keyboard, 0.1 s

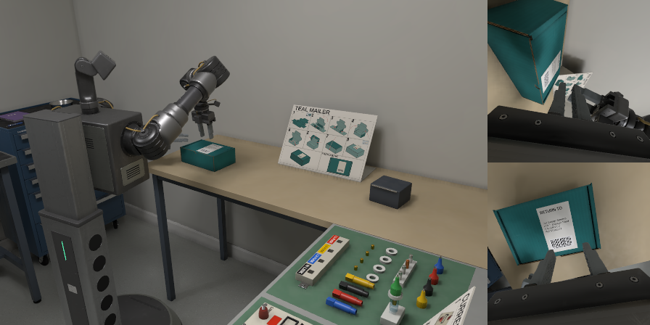R -195 596 1890, 9 99 11, 76 0 -65, 49. L -301 613 1911, 93 18 32, 15 -98 12, 12. Base. Camera 1607, -1 37 93, 100 3 0

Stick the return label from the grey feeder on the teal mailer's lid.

R> d1 r3 s1 L> a3 r1 w1 z28
